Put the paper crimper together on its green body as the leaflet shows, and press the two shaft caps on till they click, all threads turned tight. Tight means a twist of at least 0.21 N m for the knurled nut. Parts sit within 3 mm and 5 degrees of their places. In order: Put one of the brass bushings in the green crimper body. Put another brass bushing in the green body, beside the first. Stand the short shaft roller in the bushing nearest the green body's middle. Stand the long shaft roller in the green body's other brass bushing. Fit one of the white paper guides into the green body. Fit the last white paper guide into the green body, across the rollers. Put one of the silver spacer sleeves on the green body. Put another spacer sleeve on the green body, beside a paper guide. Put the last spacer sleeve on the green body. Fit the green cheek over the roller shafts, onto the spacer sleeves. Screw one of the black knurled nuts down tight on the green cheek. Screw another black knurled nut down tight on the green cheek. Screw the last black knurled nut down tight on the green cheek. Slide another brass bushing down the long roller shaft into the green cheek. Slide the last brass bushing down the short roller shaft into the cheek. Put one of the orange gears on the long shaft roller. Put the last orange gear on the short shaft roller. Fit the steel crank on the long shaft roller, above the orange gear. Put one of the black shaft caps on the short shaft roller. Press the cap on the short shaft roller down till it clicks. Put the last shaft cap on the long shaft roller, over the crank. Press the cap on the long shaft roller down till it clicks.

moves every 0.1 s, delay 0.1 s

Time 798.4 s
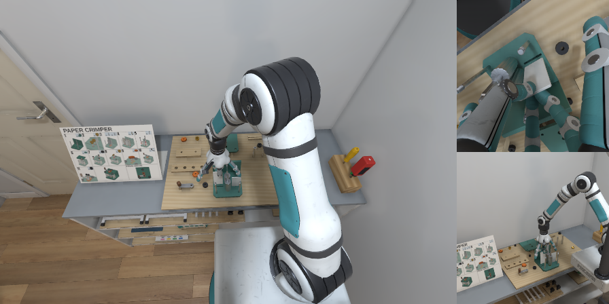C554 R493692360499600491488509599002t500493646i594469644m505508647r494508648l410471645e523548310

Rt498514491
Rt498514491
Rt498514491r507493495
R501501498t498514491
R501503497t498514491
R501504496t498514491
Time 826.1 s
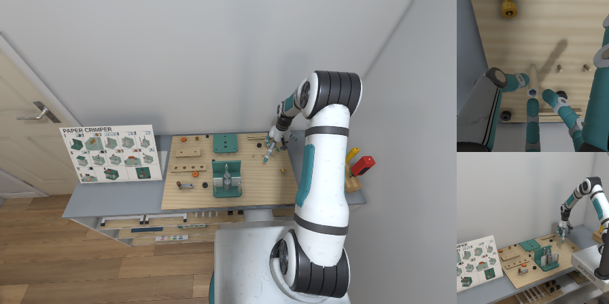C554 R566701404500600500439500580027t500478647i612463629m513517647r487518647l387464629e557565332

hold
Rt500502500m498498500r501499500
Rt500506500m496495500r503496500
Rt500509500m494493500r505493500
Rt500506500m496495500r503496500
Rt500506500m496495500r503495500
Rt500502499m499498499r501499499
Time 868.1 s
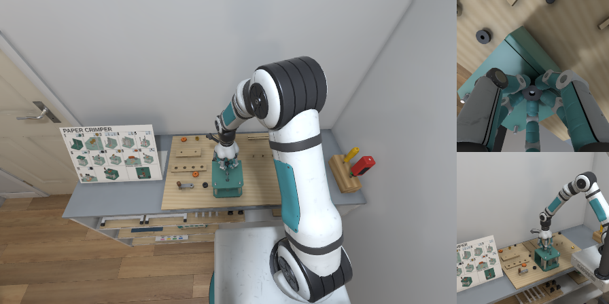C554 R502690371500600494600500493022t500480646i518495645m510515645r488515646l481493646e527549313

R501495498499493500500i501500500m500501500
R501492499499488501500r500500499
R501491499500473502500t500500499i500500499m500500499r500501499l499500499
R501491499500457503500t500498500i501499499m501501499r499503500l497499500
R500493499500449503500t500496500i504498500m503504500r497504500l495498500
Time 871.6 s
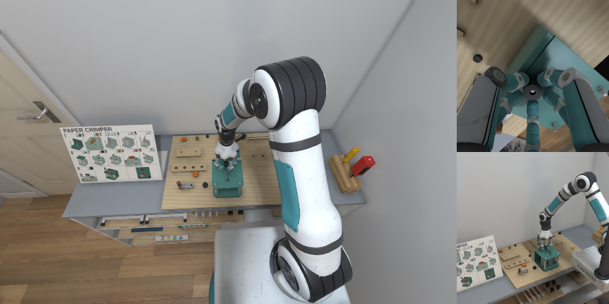C554 R502689371500600493470494405029t500478647i522493647m513518647r487519646l479493646e527549314

R502499499500551497500t500501500i497501500m499499500r501498500l502501500
R501499499500551497500t500506496i492503495m494493495r505493496l508502496
R501500499500551497500t500513493i484506490m489485489r510486490l517504490
R501500499500552496500t500518489i478508485m485481484r513480485l523506485
R501499499500552496500t500516490i479508486m486482486r512481486
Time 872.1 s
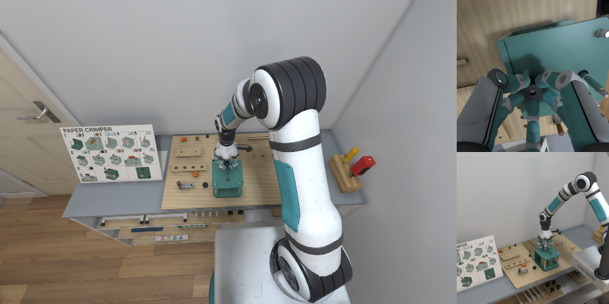C554 R502690371500600493407497463023t500480646i518494646m512515646r489516646l481495646e527549314

R501498499500552496500i480508487l522505487
R501498499500552497500t500516491r511482488
R501498499500551497500
R502498499500551496500
R502498499500552496500
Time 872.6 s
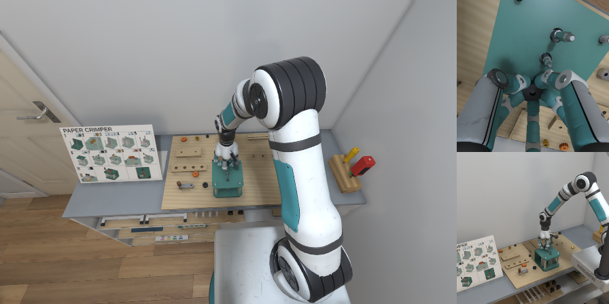C554 R502690371500600493417504556022t500481646i518494646m511514646r490515645l481495646e527549314

R501498499500552496500
R502498499500552496500i480509487m486484488l522504487
R502498499500551497500
R502498498500551497500
R502498498500552496500
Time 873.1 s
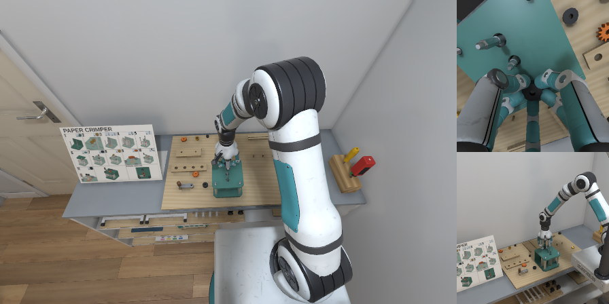C554 R502690371500600494508506599022t500480646i518494646m511514645r489515645l481494646e527549314

R501498498500552496500
R501498498500552496500
R501498498499552497500t500517490i481508488l523504485
R501498498499552497500
R501498498500552497500
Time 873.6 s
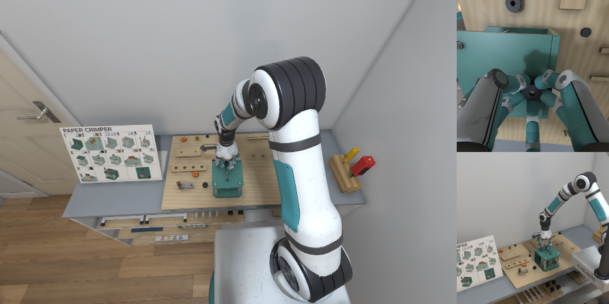C554 R502690371500600494582503557022t500481646i517494645m510515645r489515646l481494646e527549314

R501498498500549496500
R501498498499532498500
R501498498499512499500
hold
hold
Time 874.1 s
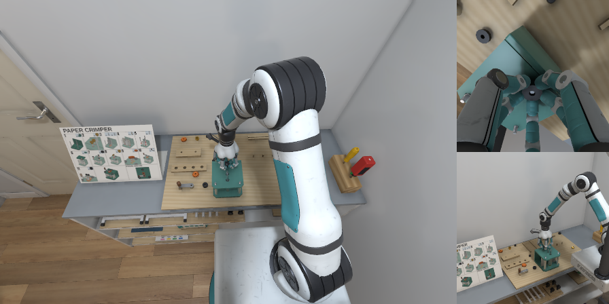C554 R502690371500600494600499494022t500481646i517495645m510515645r488515646l481494646e527549314

Rt500513493i485506491m490487491r510485490l519504488
R501497498500497501500t500505497i494502497m496495497r504494496l508502496
R501495498500493501500t500499500i500500501m500500501r500501500l499500500
R501492498499487501500i501500500m501500500
R501489498499471502500m500500499r500501500
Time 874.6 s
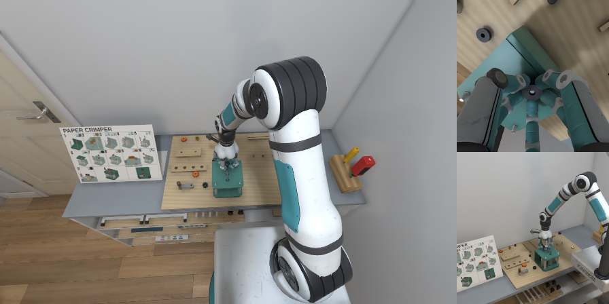C554 R502690371500600494600500498024t500479646i519494646m511516646r487516646l480493647e527549313

R501490499500456503500t500499500m500500499r499501500l499500500
R501494499500449503500t500497500i502499500m502502500r498503500l497499500
R501497500499448503500t500495500i505498501m504505501r497504500l495498500
R501498500499448504500t500496500i505498501
R501499499500448504500r498503500
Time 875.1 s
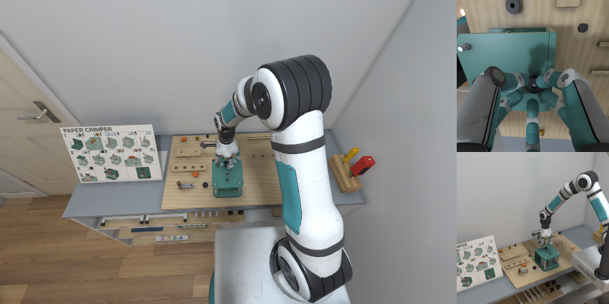C554 R502686371501600493566505575032t500476646i522493646m513519646r486519646l477492646e528548312

R501499499500448504500i502499500m502502500
R501499499500448504500t500499500m501501500
R501499499500448503500i501499500
R501499499500447503500
R501499499500447504500
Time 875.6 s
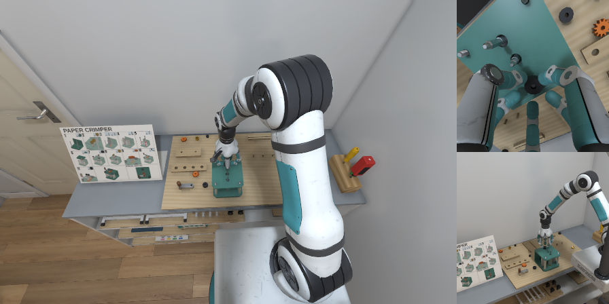C554 R502686371501600493475506597037t500474646i525492646m515521646r484521646l475492646e528548312

R501499499500448504500
R501499499500448503500
R501499499500448503500
R501499499500448503500
R501499499500448504500
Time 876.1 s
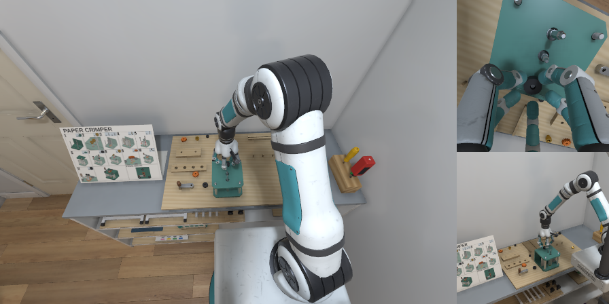C554 R502686371500600493409503542037t500473646i525492646m515521646r484521646l475492646e528548312

R501499499499448504500
R501500499500448503500
R501501499500448503500
R501503499500448504500
R501505499500448504500
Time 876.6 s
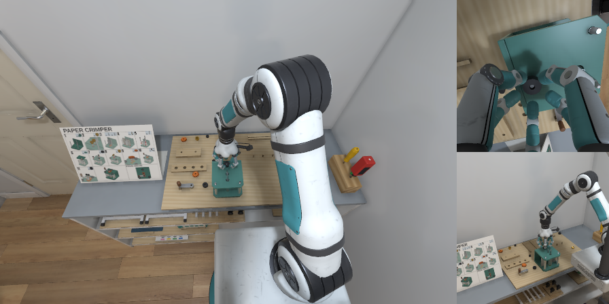C554 R502686371501600493414497449037t500473646i525492646m515521646r484521646l475492646e528548312

R501506499500448504500
R501506499500450503500
R501504499500467502500
R501501499500487501500
hold
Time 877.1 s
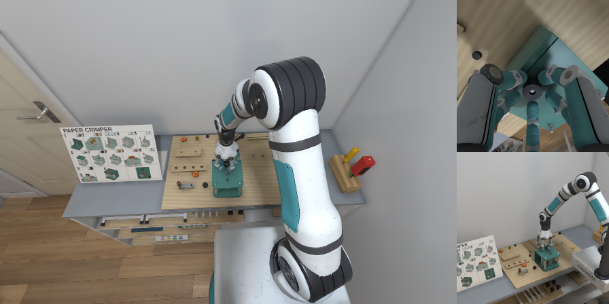C554 R502690371501600493485493401037t500473646i525492646m515521646r484521646l475492646e527549314

hold
R501499499500503500500t500501500i499501500m500499500l501500500
R501499499500507500500t500504500i496502500m498496500r502497500l504502500
R501499499500510500500t500508500r504494500
R501499499501515499500t500504500i496501500m497496500r506493500l504502500
